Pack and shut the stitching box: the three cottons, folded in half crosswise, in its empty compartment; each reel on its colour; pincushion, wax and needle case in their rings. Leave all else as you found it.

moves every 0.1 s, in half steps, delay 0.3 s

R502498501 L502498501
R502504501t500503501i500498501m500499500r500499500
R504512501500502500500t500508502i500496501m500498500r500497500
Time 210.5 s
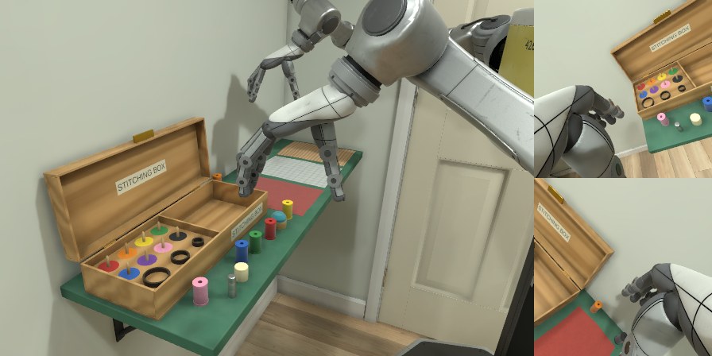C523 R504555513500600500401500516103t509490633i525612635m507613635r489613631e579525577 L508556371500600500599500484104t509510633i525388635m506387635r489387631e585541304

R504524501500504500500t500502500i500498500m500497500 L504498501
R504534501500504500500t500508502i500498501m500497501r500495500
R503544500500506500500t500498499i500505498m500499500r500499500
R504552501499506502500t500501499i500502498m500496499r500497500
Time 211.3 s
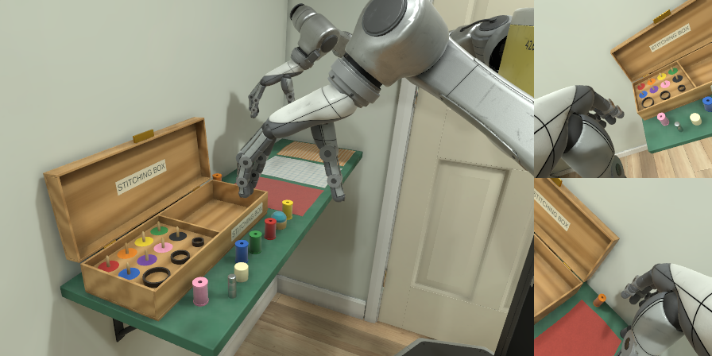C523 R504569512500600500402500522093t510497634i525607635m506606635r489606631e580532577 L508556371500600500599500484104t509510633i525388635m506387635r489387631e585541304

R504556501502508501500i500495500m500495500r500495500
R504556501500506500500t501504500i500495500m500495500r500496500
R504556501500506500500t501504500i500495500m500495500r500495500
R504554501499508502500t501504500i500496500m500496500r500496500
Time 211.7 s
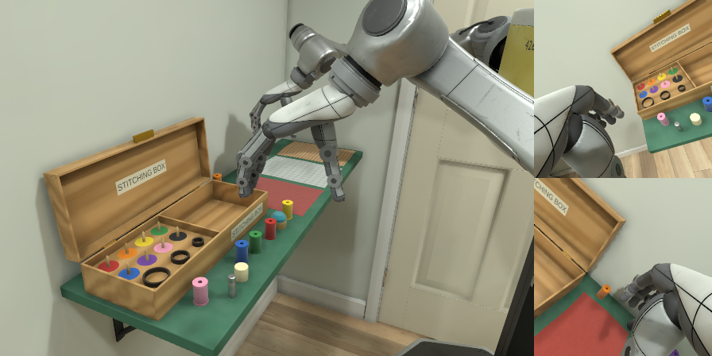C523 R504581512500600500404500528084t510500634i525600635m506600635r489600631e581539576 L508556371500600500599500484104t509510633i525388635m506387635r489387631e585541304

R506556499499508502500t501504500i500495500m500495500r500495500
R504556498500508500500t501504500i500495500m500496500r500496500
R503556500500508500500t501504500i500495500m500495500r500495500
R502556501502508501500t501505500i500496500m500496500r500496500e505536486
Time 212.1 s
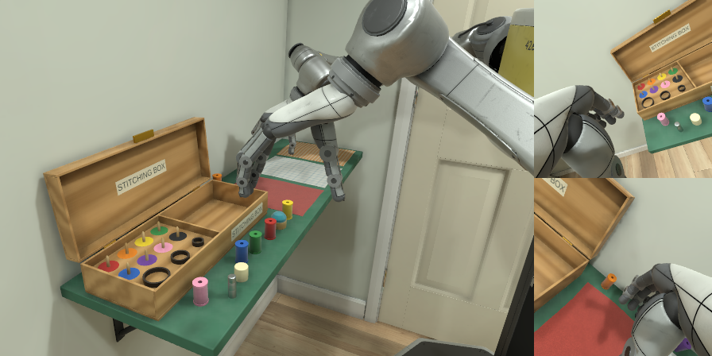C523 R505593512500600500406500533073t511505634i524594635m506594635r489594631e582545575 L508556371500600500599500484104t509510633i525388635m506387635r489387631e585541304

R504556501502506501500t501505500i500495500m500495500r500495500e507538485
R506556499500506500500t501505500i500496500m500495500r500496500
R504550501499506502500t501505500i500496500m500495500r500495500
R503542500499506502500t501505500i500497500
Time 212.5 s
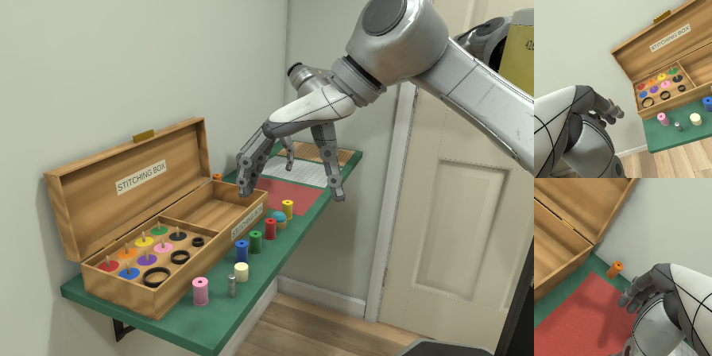C523 R505606512500600500408500538061t512511634i524588635m506588635r489588631e583552572 L508556371500600500599500484104t509510633i525388635m506387635r489387631e585541304

R502530501t501504500i500497500m500498500
R502520501500502500500t500502500i500499500
R503510500t500509499i500495499m500497499
Rt500501500i501500500m500499500
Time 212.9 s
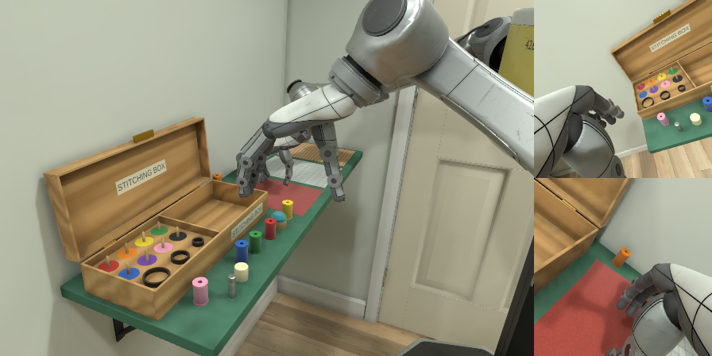C523 R505615512500600500409500542050t513516634i524583635m506583635r489584631e584557570 L508556371500600500599500484104t509510633i525388635m506387635r489387631e585541304

Rt500503500i500498500m500499500
R503498502t500498500i500502500m500501500
Rt500499500i500501500m500501500
hold
hold
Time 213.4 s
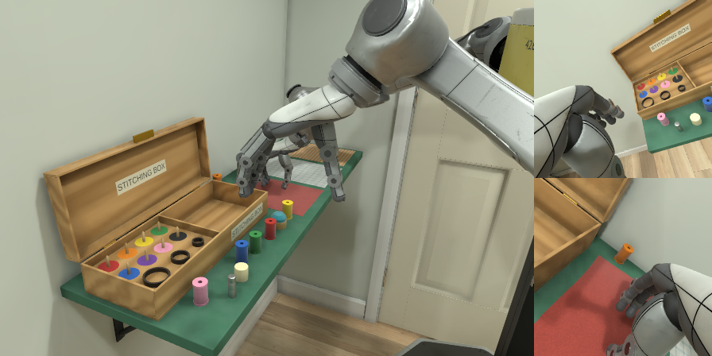C523 R505617512500600500409500542044t514521634i525581635m506581635r489583631e584558570 L508556371500600500599500484104t509510633i525388635m506387635r489387631e585541304

R503496502
hold
hold
R502498501500502500500
R502502501
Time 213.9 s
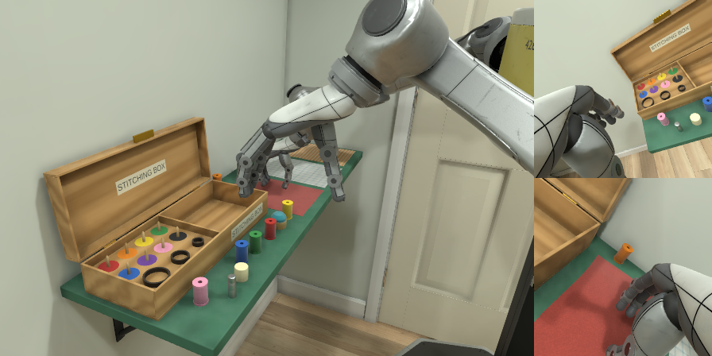C523 R506616512500600500409500542046t514520634i525582635m506582635r489583631e584558570 L508556371500600500599500484104t509510633i525388635m506387635r489387631e585541304

R500506500
R499508502
R499510502
R502510501
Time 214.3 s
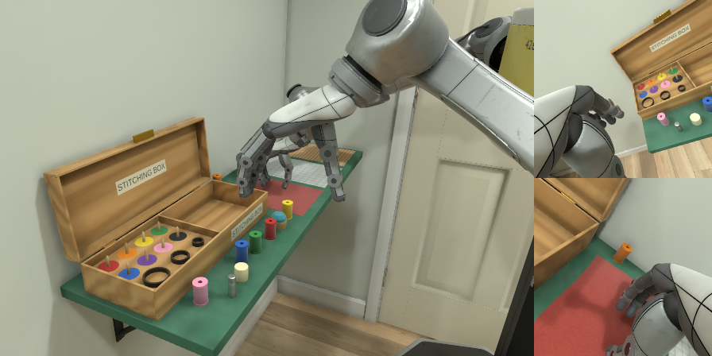C523 R505617512500600500410500543046t514520634i525582635m506582635r489583631e584558569 L508556371500600500599500484104t509510633i525388635m506387635r489387631e585541304

R502508501
R502506501
R502506501
R503506502
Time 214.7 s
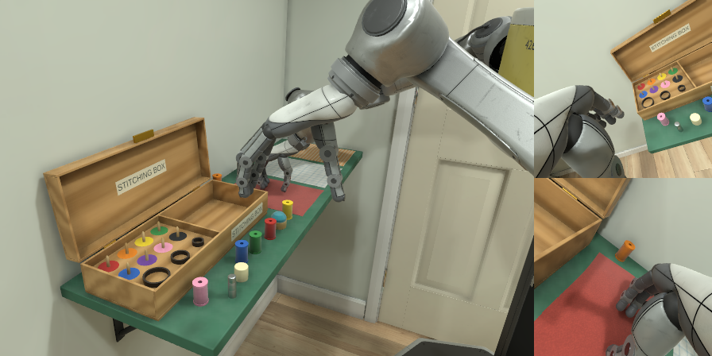C523 R505619512500600500410500543046t514520634i525582635m506582635r489583631e584559569 L508556371500600500599500484104t509510633i525388635m506387635r489387631e585541304

R503506502
R502504501
R502502501
R502502501
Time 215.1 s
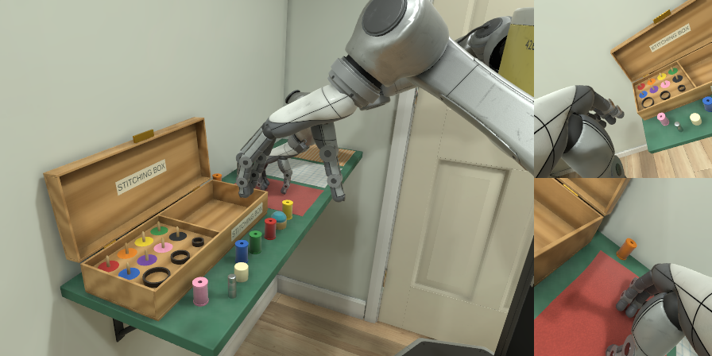C523 R505621512500600500410500543046t514520634i525582635m506582635r489583631e584560569 L508556371500600500599500484104t509510633i525388635m506387635r489387631e585541304

R503504502
R503506502
hold
R502498501500500500500
Ri500501501
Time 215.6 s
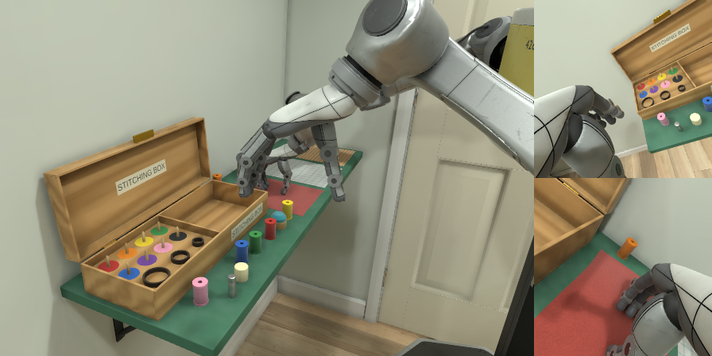C523 R505622512500600500410500543046t514520634i525582635m506582635r489583631e584560569 L508556371500600500599500484104t509510633i525388635m506387635r489387631e585541304

hold
Ri500501500
hold
hold
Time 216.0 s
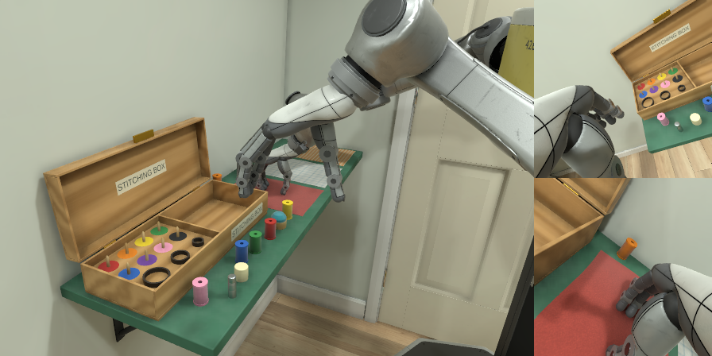C523 R505621512500600500410500543046t514520634i525582636m506582635r489583631e584560569 L508556371500600500599500484104t509510633i525388635m506387635r489387631e585541304

R503500502
R503502502
hold
R502504501
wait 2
Rt500502500i500498500m500498500r500498500
Rt501504500i500495500m500496500r500495500
Rr500495500
R504504501m500496500r500495500
Rt501504500i500495500m500496500r500495500
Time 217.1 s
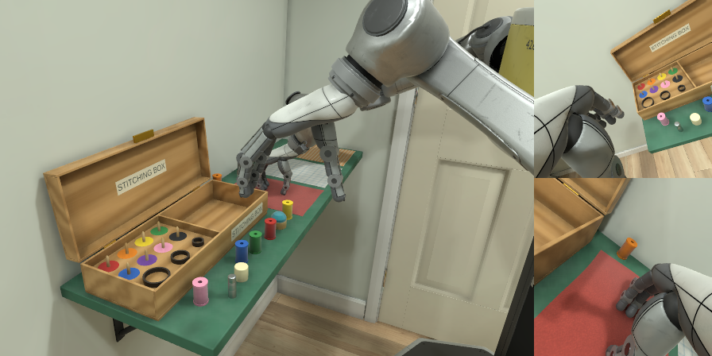C523 R505622512500600500410500543046t513519634i525582635m506582635r489582631e584560569 L508556371500600500599500484104t509510633i525388635m506387635r489387631e585541304

R504502501i500499500m500496500r500495500
Rt501504500m500496500r500495500
Rt501504500m500496500r500495500
R503504500t501504500m500496500r500495500
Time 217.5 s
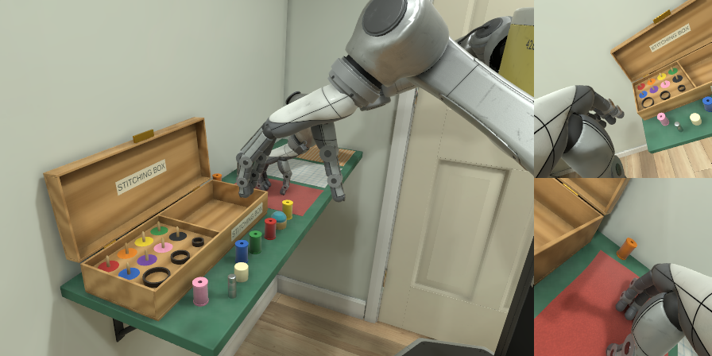C523 R505621512499600500410499543040t514522634i525581636m506576635r489575631e584560569 L508556371500600500599500484104t509510633i525388635m506387635r489387631e585541304

Rt501505500i500499500m500496500r500495500
Rm500496500r500495500
R502502501t501506500m500496500r500495500
Rt501506500m500496501r500495500
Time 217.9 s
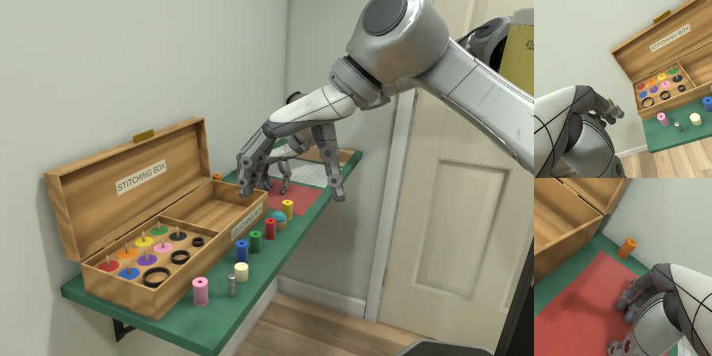C523 R505621512500600500410500543036t514524634i525582636m506571635r489569631e584560569 L508556371500600500599500484104t509510633i525388635m506387635r489387631e585541304

Rt501507500m500496501r500495500
R502504501t500502500m500495500r500495500
Rt500500499m500494499r500495500
Rm500494499r500495500
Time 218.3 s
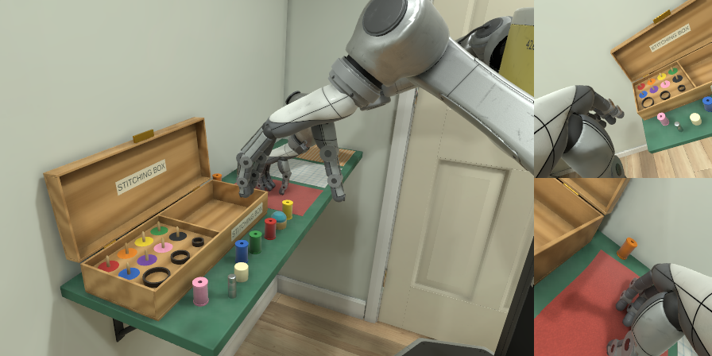C523 R505621512500600500410500543032t514525635i525582636m506566636r489562631e584560569 L508556371500600500599500484104t509510633i525388635m506387635r489387631e585541304

R503502500m500494500r500495500
Rm500495500r500495500
Rm500495500
R504502501m500494500
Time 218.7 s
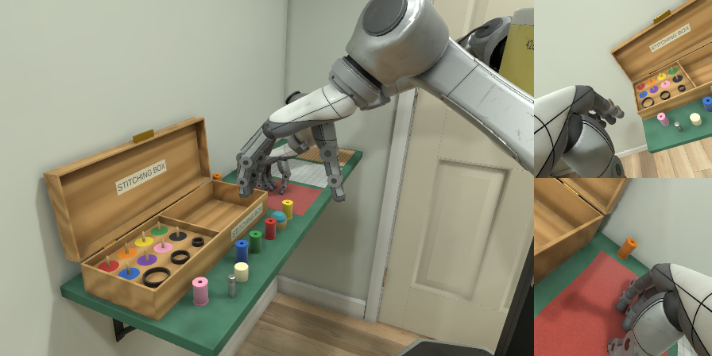C523 R505621512500600500410500543027t515527634i525581636m506559635r489556632e584560569 L508556371500600500599500484104t509510633i525388635m506387635r489387631e585541304

R504504501t500504500i500497500m500499499r500511500
R504504501t502518496i499489498m500495497r500510500
Rt500502501i500498500m500499500r500497500
Rt500500501i500496500m500501501r500495500
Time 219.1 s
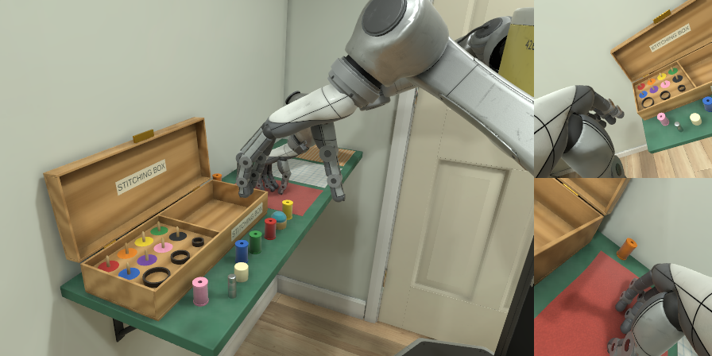C523 R505621512500600500410499543024t515527634i525581636m506555636r489552632e584560569 L508556371500600500599500484104t509510633i525388635m506387635r489387631e585541304

Rt500499502i500496501r500494499
Rt500503500i500495500r500497499
Rt501505500i500493500
Rt501505500i500492499
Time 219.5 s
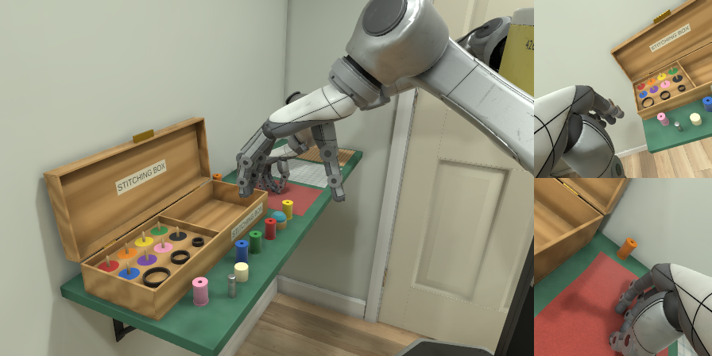C523 R505621512499600500410499543014t516534634i525576636m506554635r489554632e584560569 L508556371500600500599500484104t509510633i525388635m506387635r489387631e585541304

Rt501504500i500497499
Rt501504500
R506502499t501504500
Rt501504500
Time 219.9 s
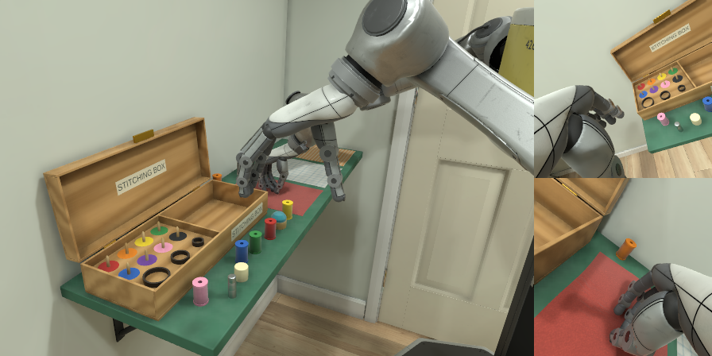C523 R504621512499600500410499543008t517540634i525574636m506555636r489552631e584560569 L508556371500600500599500484104t509510633i525388635m506387635r489387631e585541304

R503502500t501504500
R503504500t501504500
Rt501504500
Rt501505500
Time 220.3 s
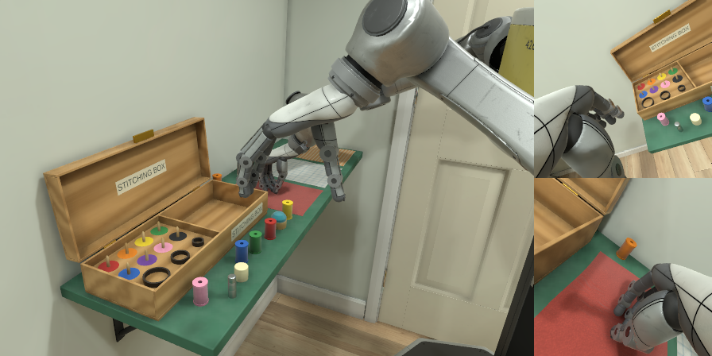C523 R505621512500600500410500543003t517544634i525572635m506556636r489552631e584560569 L508556371500600500599500484104t509510633i525388635m506387635r489387631e585541304

Rt501513495i499493498m500495497r500506500
Rt503526488i498485496m500491496
Rt505535480i498481494m499488494r500504501
R503500500t503527484
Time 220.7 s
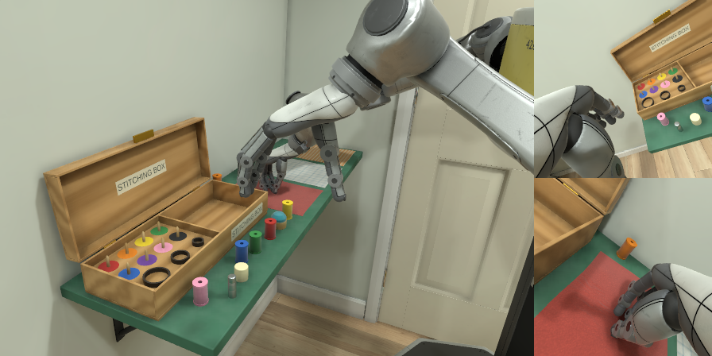C523 R505621512500600500410500543001t518547635i525572635m506556636r489552631e584560569 L508556371500600500599500484104t509510633i525388635m506387635r489387631e585541304

Rt502524485
R503502500t502523486m500498499
Rt502522487
Rt502522487
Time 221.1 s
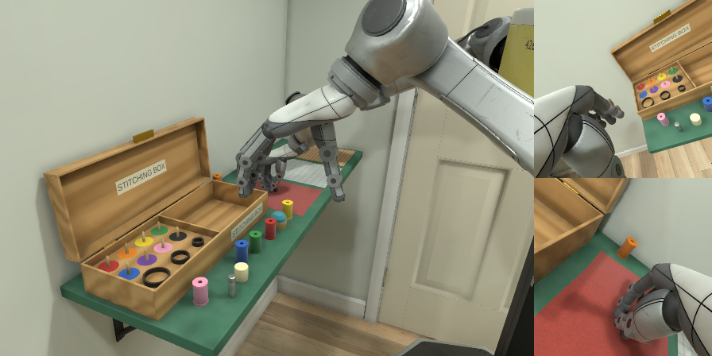C523 R505622512500600500410500543000t520559630i525567634m505545630r489557632e584560569 L508556371500600500599500484104t509510633i525388635m506387635r489387631e585541304

Rt502522487
Rt502522487
Rt502523486
Rt502523486
Rt502522486
R500498500t502522486
R500492500t502522486
R500484500t502522487
R503476500t502522487i497483494
R503470500t502522487
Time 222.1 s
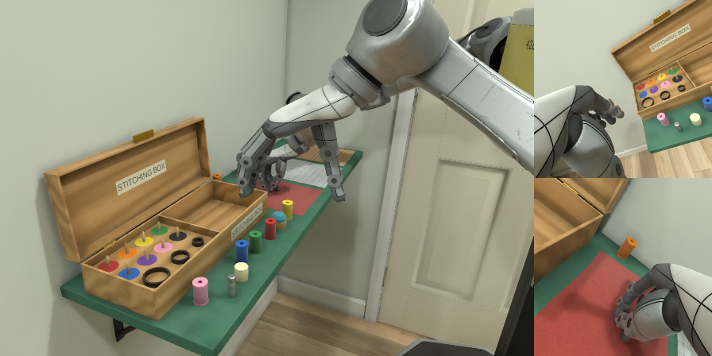C523 R505621512500600500410500543000t520560630i525568635m505545630r489557632e584559569 L508556371500600500599500484104t509510633i525388635m506387635r489387631e585541304

R500470500498498499500t502522487r500499500
R500474500t501517490i498485495m500502501
R502480501t502508495i499491497m501504502
R502486501t500500499i499496499m501506503
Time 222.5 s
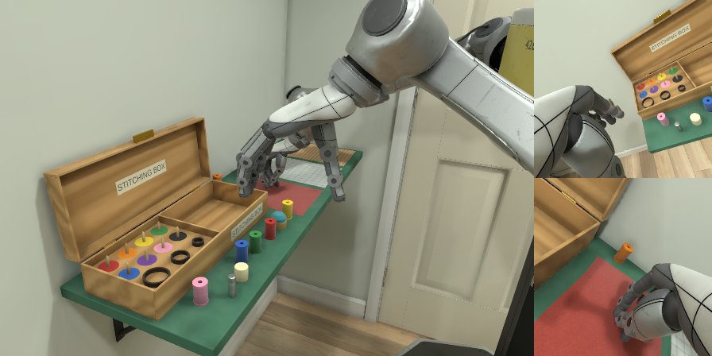C523 R505616512500600500409500542000t520560630i525568635m505545630r489557632e583557570 L508556371500600500599500484104t509510633i525388635m506387635r489387631e585541304

R502490501t498492501i500501500m501507503
Rt498490502i500502501m500506503
hold
Rt499494502
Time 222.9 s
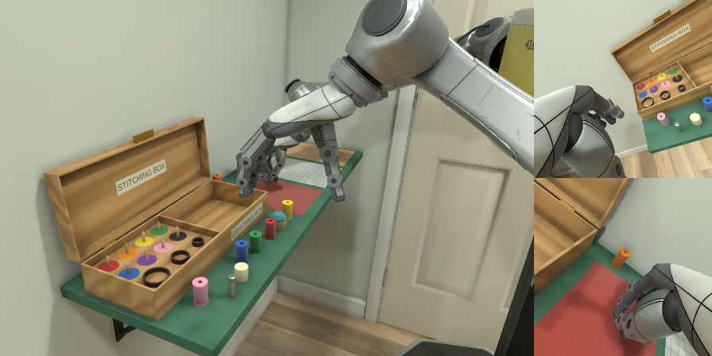C523 R505613512501600500409501542000t520556630i525568635m506548632r489556632e583555570 L508556371500600500599500484104t509510633i525388635m506387635r489387631e585541304

Rt498490503m501505502r500499500
Rt497484503i500494500m500509501r500507500
R503502500t497481502i500497500m500515503r500508499
R503506500t498488501i500495500m500510502r500506500
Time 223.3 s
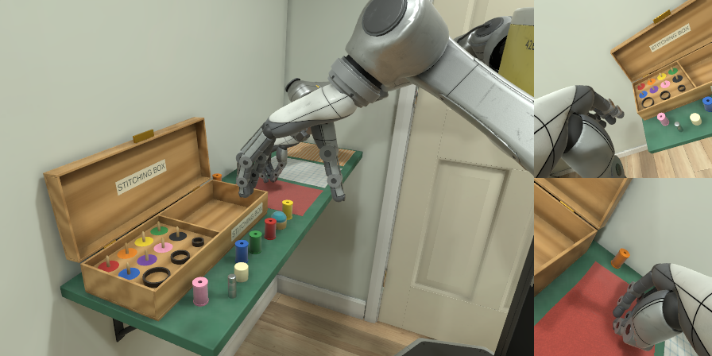C523 R505613512501600500409501542000t519551631i525570636m506550633r489556632e583555570 L508556371500600500599500484104t509510633i525388635m506387635r489387631e585541304

R504516501t499494500i500501500m500508501r500506500
R504522501t499494501i500505500m500508500r500508500
R503524500t499492501i500509500m500510500r500510500
R502520501t498491500i500510500m500510500r500510500
